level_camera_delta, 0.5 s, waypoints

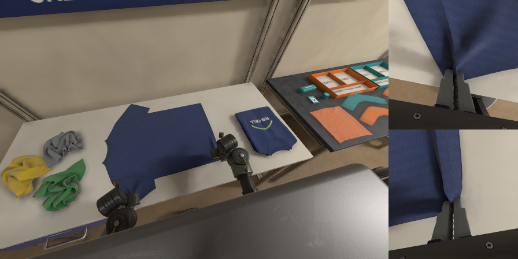R 142 764 343, -3 99 12, 96 0 26, 4. L -298 763 108, -3 99 12, 96 0 27, 4. Base. Head -14 54. Camera 1601, 0 81 58, 100 0 0

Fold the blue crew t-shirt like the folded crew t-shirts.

R501475469512500503496 L511475471519500506497 B500500500
